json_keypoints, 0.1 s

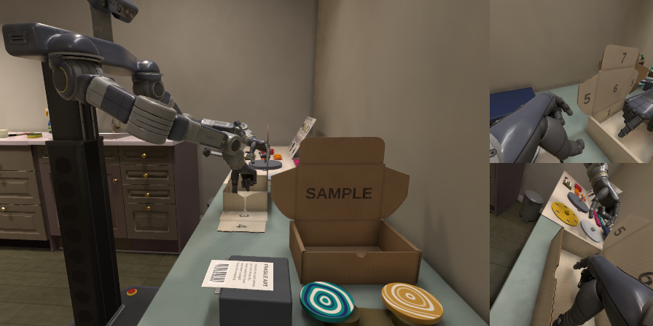R 497 35 32, 4 0 -100, 32 95 1, 72, tips 15 -12 123, 16 106 124, 6 44 74, -10 40 66, -21 38 60. L 554 247 118, 2 -71 -71, -95 22 -24, 33, tips 15 -14 124, 15 -80 125, 7 -44 74, -10 -40 66, -21 -39 59. Base. Camera 615 -932 357, -11 97 -21, 99 11 -1
{"right": {"points": [492.3, 34.7, 152.3, 481.7, -8.8, 31.9, 511.4, 77.9, 32.9], "thumb": [15.0, -11.9, 122.8], "index": [15.7, 105.9, 123.5], "middle": [6.5, 43.8, 74.3], "ring": [-10.3, 39.9, 66.0], "little": [-21.2, 38.5, 59.8]}, "left": {"points": [551.9, 332.0, 203.1, 528.9, 252.8, 111.9, 579.1, 241.3, 124.7], "thumb": [15.1, -13.8, 124.3], "index": [15.2, -79.6, 125.0], "middle": [6.7, -44.0, 73.7], "ring": [-9.8, -40.3, 66.0], "little": [-21.4, -39.4, 59.4]}, "base": [0.0, 0.0, 0.000]}

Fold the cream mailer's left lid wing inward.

{"right": {"points": [493.2, 34.4, 151.6, 482.5, -8.9, 31.2, 512.3, 77.6, 32.1], "thumb": [15.0, -12.5, 122.7], "index": [16.1, 106.2, 123.5], "middle": [6.6, 43.7, 74.6], "ring": [-10.4, 40.0, 65.8], "little": [-20.9, 38.5, 59.8]}, "left": {"points": [565.4, 332.1, 202.7, 543.1, 252.8, 111.5, 592.9, 241.6, 124.3], "thumb": [15.3, -14.3, 124.3], "index": [15.4, -80.0, 125.0], "middle": [6.7, -44.5, 73.0], "ring": [-9.8, -40.4, 66.1], "little": [-21.0, -39.2, 59.4]}}
